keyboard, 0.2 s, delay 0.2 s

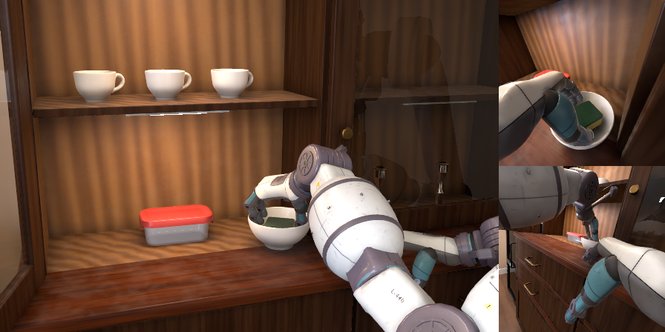R 267 492 997, -62 79 -2, -62 -47 62, 119, tips 21 -14 152, 30 130 154, 6 130 154. L 76 424 1187, 10 88 47, 89 14 -44, 73, tips 21 -12 153, 30 -106 154, 6 -103 155. Camera 1418, 0 24 97, 100 -1 0

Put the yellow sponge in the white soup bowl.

L> d2 r23 z23 thumb 0 4 -1 index 0 -2 0 middle 0 -4 -1
